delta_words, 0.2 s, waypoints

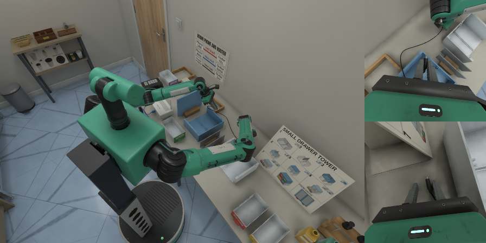R 456 1174 718, 28 82 -50, -87 0 -49, 38. L 210 977 922, 54 82 -21, -37 1 -93, 10. Base. Camera 1190, -1 77 63, 100 2 0

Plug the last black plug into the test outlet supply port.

R right 1 down 1 near 1 tipaway 0 close 38 L right 0 close 10 B500500500
